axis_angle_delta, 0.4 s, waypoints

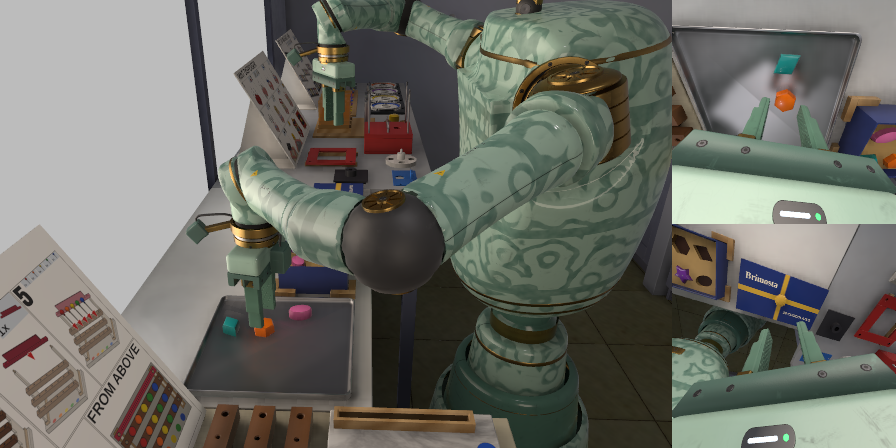R 380 -281 1072, 1 0 -100, 50 -87 0, 36. L 471 213 905, 1 0 -100, -22 -98 0, 39. Base. Camera 332 873 1367, 4 -90 -43, -100 -3 -1

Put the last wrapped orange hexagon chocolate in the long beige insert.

right position: 0.0 0.0 0.0
left position: 0.0 -0.1 -1.8; rotation: -0.69 -0.13 0.71 0.7
base: 0.0 0.0 0.0
